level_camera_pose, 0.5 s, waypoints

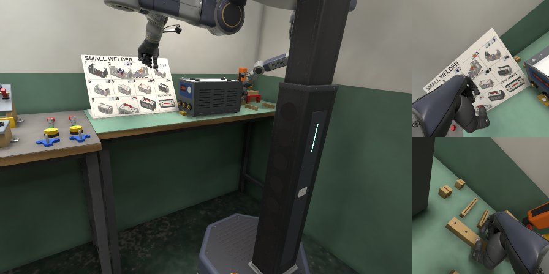R 232 254 1448, 0 100 0, -62 0 79, 9, tips 18 30 106, 18 64 108, 6 43 74, -10 40 66, -21 39 59. L -240 67 1061, 0 100 0, 56 0 -83, 16, tips 17 -25 106, 17 -69 107, 7 -43 74, -10 -41 66, -21 -39 60. Base. Camera 1104, 2 34 94, 100 -5 0
R558564612500600500438500579009t500500500i500500500m500500500r500500500l500500500 L440517515500600500556500417016t500500500i500500500m500500500r500500500l500500500 B500500500

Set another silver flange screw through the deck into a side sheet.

R558564612500600500438500579001t500505500i500495500l501500499 Lr500500499
